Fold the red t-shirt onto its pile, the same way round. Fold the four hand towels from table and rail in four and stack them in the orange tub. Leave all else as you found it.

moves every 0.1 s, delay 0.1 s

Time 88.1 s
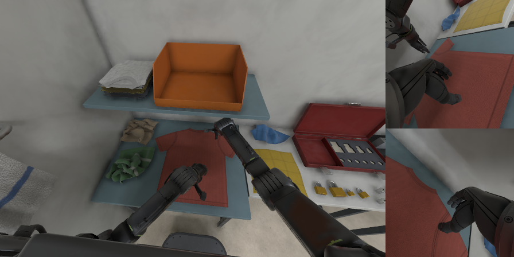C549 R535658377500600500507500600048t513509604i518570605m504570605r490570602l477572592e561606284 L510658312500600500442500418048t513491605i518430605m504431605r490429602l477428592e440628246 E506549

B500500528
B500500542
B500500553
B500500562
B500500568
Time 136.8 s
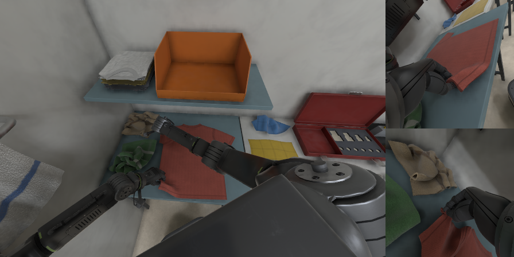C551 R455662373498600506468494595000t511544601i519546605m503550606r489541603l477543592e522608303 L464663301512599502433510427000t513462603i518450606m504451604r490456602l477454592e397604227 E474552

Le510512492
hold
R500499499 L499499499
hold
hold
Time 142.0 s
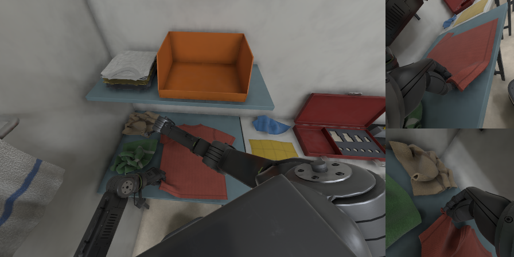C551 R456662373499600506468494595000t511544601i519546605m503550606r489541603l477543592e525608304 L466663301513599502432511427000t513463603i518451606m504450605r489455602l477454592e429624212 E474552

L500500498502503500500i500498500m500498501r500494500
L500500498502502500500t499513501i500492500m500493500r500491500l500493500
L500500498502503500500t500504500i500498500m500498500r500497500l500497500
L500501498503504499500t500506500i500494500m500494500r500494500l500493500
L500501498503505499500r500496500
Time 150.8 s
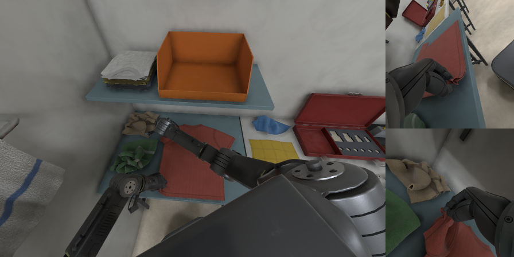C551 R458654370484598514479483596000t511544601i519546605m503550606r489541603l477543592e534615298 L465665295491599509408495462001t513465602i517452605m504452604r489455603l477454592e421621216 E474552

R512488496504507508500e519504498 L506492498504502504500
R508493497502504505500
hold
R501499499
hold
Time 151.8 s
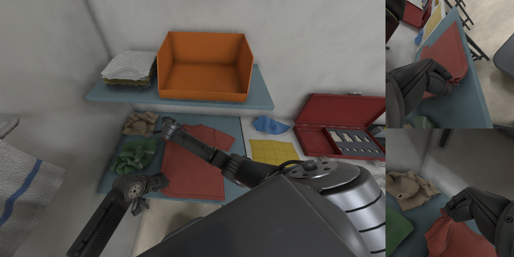C551 R465648369472593523494474596000t511544601i519546605m503550606r489541603l477543592e543618295 L468661295484597516407490464001t513465603i517452605m504452604r489455603l477454592e422621215 E474552

R529492494506511511500 L511494496504502506500
R529495495505511511500 L511496497505502505500
R527498495502510512500 L511497497504502506500
R525500496500509512500 L511498497504502505500
R518500497499506509500 L509499498503502504500
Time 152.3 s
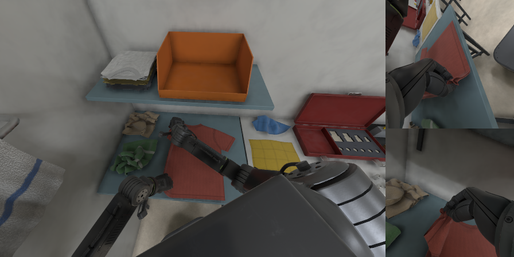C551 R475646367461586532512470595000t511544601i519546605m503550606r489541603l477543592e551622287 L472659294477595522407485466001t513465603i517452605m504452604r489455603l477454592e424622215 E474552

hold
R505500499
R502500499500501501500
hold
R500499499
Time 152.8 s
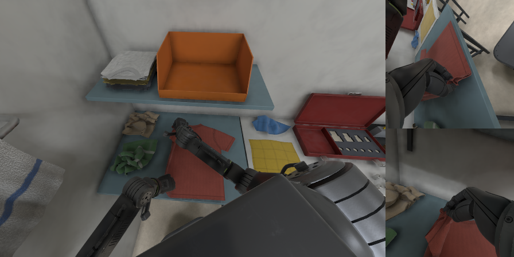C551 R478646367458585533517471594000t511544601i519546605m503550606r489541603l477543592e553623285 L473659294475594524407484467001t513465603i517452605m504452604r489455603l477454592e424622215 E474552

R501500499500500501500
R508502498499502505500 L503500498501500502500
R516504497498505509500e513502491 L506500497502500504500
R522507496497507512500 L509501496503501506500
R524509496497507513500 L511501496504501506500
R521510496497506512500 L511501497503501505500
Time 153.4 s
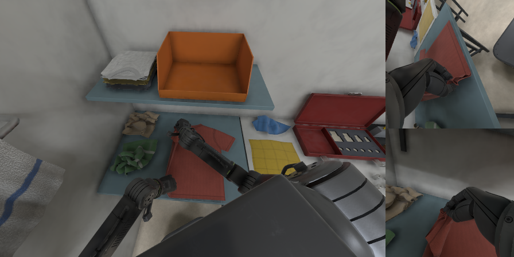C551 R482647366452581533524476594000t511544601i519546605m503550606r489541603l477543592e557624281 L475659294471592526408480467001t513465603i517452605m504452604r489455603l477454592e426623215 E474552

R518509497498505510500 L509501498503501504500
R511506498499504506500
hold
hold
hold
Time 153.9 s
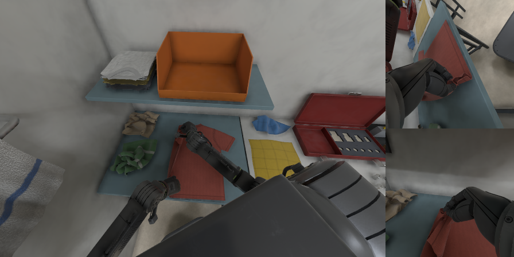C551 R487650366446577534531481593000t511544601i519546605m503550606r489541603l477543592e559624278 L477660293467590529408477467001t513465603i517452605m504452604r489455603l477454592e428624215 E474552

hold
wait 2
R504500499500500502500 L502500498500501501500
R507502499499500503500 L505500498500501502500
R513504499498500506500 L508500498501501503500
R516507499498500507500 L510501498501501504500
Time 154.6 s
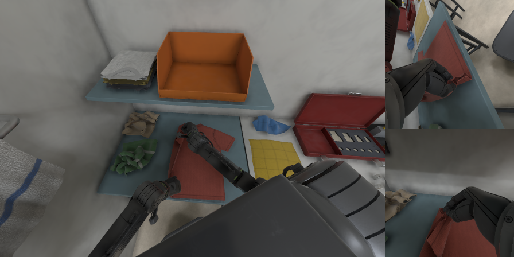C551 R489651366443575534532483593000t511544601i519546605m503550606r489541603l477543592e561624277 L478660293466589530408476468001t513465603i517452605m504452604r489455603l477454592e429624215 E474552

R518509499498500509500 L512502498501501505500
R518510499497500509500 L512503497501501505500
R517512498497499509500 L512503498501501505500
R517512499498499508500 L511504497501502505500
R516514499498499508500 L510505498501502504500
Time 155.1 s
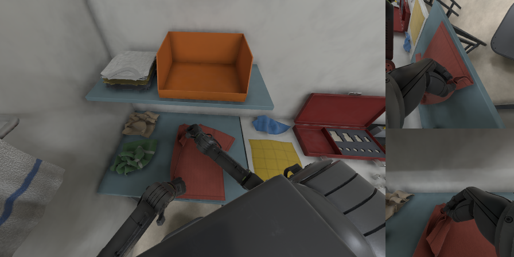C551 R496655366435569531533490594000t511544601i519546605m503550606r489541603l477543592e567623274 L482661293461586531410470469001t514465603i517452605m504452604r489455603l477454592e433625217 E474552

R515514499498499507500 L510506498502502504500
R513516499498499507500 L510507498502501504500
R512516499498498507500 L509507498502501504500
R510515499499498506500 L508506498501501503500
R508512499499499505500 L507505498501501503500
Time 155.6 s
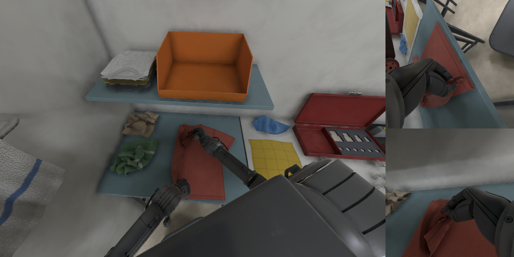C551 R500661366428564528532495594000t511544601i519546605m503550606r489541603l477543592e571622274 L486663292457584534411466470001t514465603i517452605m504452604r489455603l477454592e435626217 E474552

hold
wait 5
R499499498
hold
hold
hold
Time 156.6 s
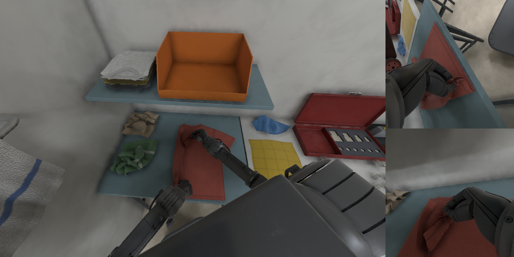C551 R502663365426561527532497595000t511544601i519546605m503550606r489541603l477543592e572622273 L487664292456583535411465471001t514465603i517452605m504452604r489455603l477454592e437626218 E474552

R499500499t504509495 L500500499
Rt503504498i498493497m500493497r500502500l500502500 L500501499500500499500
Rt502493502i498500499m500498498r500507500l499505500 L501501499t500492497i500506498m500502499r500499500l500499500
R500499499t502487504i498503500m500499499r500507500l500506500 L502501499t500501500i501500500m499498500r500495500l500494500
R501499499t502479504i499509500m500505499r501507499l499510500 L504501498500501498500t499508502i501496501m499495501r500493499l500491500
R502499499501499500500t503484503i499504500m500501499r500504500l500505500 L505501498t499509502r500493499l501494500
R503499499t501488501i500508500m500506500r500508500l500507500 L506501498501501498500t499512502i500492501m500493501r500492500l500493500
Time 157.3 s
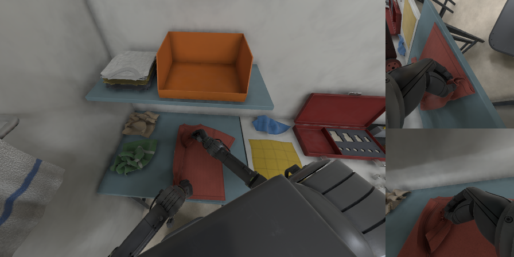C551 R502663365426561527532497595009t512530604i518551605m503551605r490549602l476551592e572622273 L488665292457583535411466471007t513469604i518450605m503449605r489451602l477448592e437626217 E474552

R503499499t500497500i500502500m500502500r500505500 L508501498501501498500t500504500i500497500m500498500r500497500l500498500
R505498498500500498500t500495500i500507500m500507500r500509500l500509500 L512501498500501497500t500505500i500495500m500495500r500494500l500494500
R507498498499500497500t500495500i500506500m500506500r500507500l500508500 L515501498499502495500
Rr500506500 L513500498
Rm500503500
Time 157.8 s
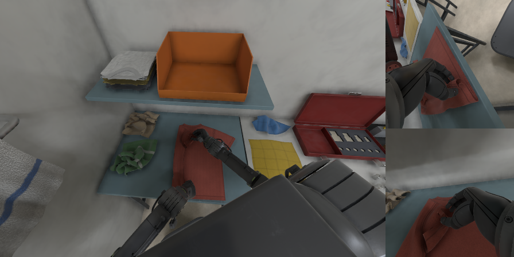C551 R504663365427563527531496595026t513520604i517559605m503559605r490559602l476561592e574621274 L492666292461585535409470473023t512478604i518443606m503443605r489442602l477441592e439626218 E474552

hold
hold
hold
R507496499500500497500t500497500i500502500m500502500r500503500l500502500e510495504 L509500498500502496500t500502500i500499500m500499500r500499500l500499500
R515493498499501495500i500503500 L516500498499503493500i500498500l500498500
R520490497498500490500m500502500l500502500 L515498498498500490500
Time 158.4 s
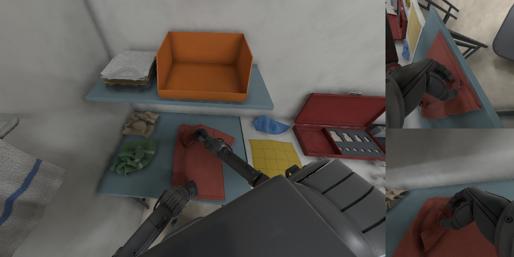C551 R505663365428564526531497595031t513518604i517561605m503561605r490561602l476563592e575621274 L494666292463586535408472474024t512479604i518442606m503442605r489441602l477440592e439626218 E474552

R520488497497500486500 L509495500498495488500m500499500r500499500
R519486496496500482500 L503490501497491486500t500501500
R518485494496499480500 L500486503497489485500i500499500m500499500r500499500l500499500
R518482492496499479500 L498481504496489485500t500501500e496499498
R518481491496499480500 L499478505496489485500t500501500m500499500r500499500e491498503
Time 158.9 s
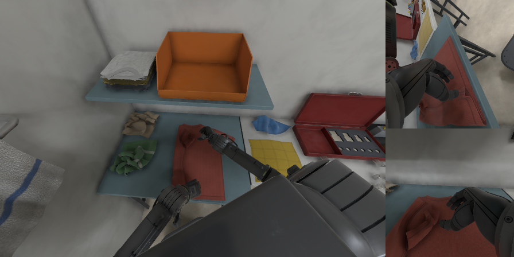C551 R514658364443579523530494595035t513515604i517563605m503563605r490564602l476565592e585615279 L499663292477593530406488467028t512481604i518440606m503440605r489440602l477438592e440627216 E474552

R516482491496499482500 L499478505497490487500e492498504
R513485492497499486500 L499481504497492490500
R508490495498500491500 L499487502
R504494497499500495500
L500497499500499498500
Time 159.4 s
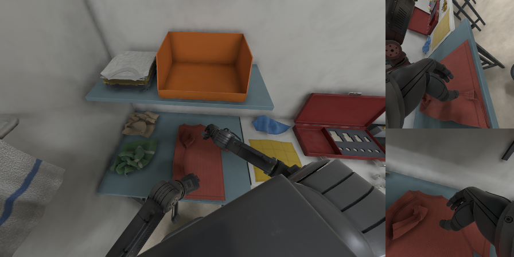C551 R520653361460590519528492596035t513515604i517563605m503563605r490564602l476565592e589611281 L499656294488596524410499457029t512481604i518440606m503440605r489439602l477438592e438626217 E474552

hold
hold
hold
B500500499
B495493489
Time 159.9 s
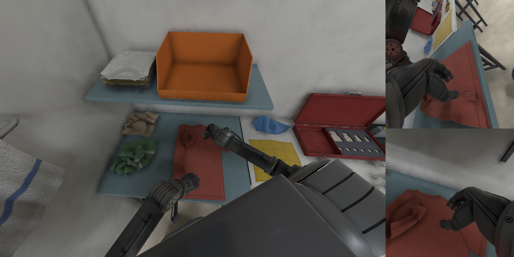C551 R520653361462590519528492596035t513515604i517563605m503563605r490564602l476565592e589611282 L499656294489597524410501457029t512481604i518440606m503440605r489439602l477438592e438626217 E474552

B486483472
B478473457
B475470450
B477472454
R499500499 B484480468
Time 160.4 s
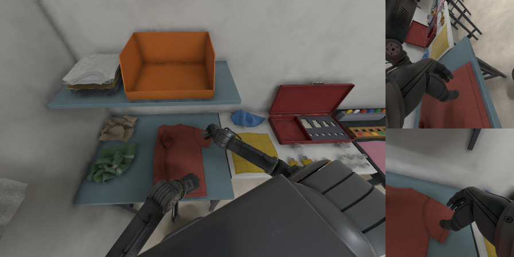C551 R520653361461590519528492596035t513515604i517563605m503563605r490564602l476565592e585610283 L499656293489597524410500457029t512481604i518440606m503440605r489439602l477438592e435626216 E474552

B494492487
hold
hold
hold
L504499499500500501500
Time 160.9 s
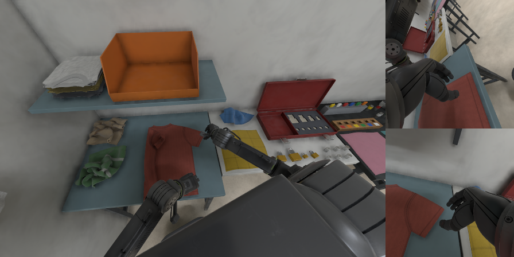C551 R521653361462591519528492596035t513515604i517563605m503563605r490564602l476565592e590611282 L499656294490597524410501457029t512481604i518440606m503440605r489439602l477438592e440626217 E474552

hold
hold
hold
Rt500501500
R495499499500497498500i500499500r500499500 L500500499500501499500
